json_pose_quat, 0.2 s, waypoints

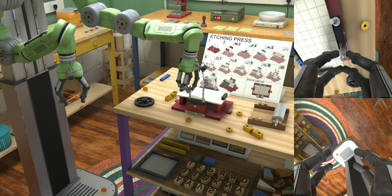R 343 -193 196, 0 0 -100, -65 -76 0, 48, tips 18 -32 146, 18 32 147, -18 32 146, -18 -32 147. L 607 245 119, -10 2 -99, -26 -96 0, 12, tips 19 13 146, 18 -15 146, -18 -6 144, -18 6 143. Base. Camera 1160 -976 715, -48 76 -43, 86 52 -4
{"right": {"position": [0.343, -0.193, 0.196], "rotation": [0.001, 0.938, -0.348, 0.001], "gripper": 0.048, "thumb": [0.018, -0.032, 0.146], "index": [0.018, 0.032, 0.147], "middle": [-0.018, 0.032, 0.146], "ring": [-0.018, -0.032, 0.147]}, "left": {"position": [0.607, 0.245, 0.119], "rotation": [0.005, -0.990, 0.132, 0.050], "gripper": 0.012, "thumb": [0.019, 0.013, 0.146], "index": [0.018, -0.015, 0.146], "middle": [-0.018, -0.006, 0.144], "ring": [-0.018, 0.006, 0.143]}, "base": [0.000, 0.000, 0.000]}

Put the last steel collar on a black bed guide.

{"right": {"position": [0.342, -0.193, 0.196]}, "left": {"position": [0.607, 0.245, 0.113], "gripper": 0.001, "thumb": [0.019, 0.000, 0.141], "index": [0.019, 0.003, 0.138], "middle": [-0.018, 0.005, 0.139], "ring": [-0.018, -0.005, 0.139]}}
